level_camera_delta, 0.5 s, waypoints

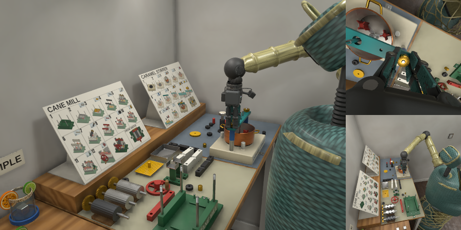R 241 457 1145, 0 100 -1, -38 0 -92, 24. Base. Camera 632, -1 34 94, 100 3 0

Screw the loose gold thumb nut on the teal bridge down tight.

R499499501501625499495 B500500500
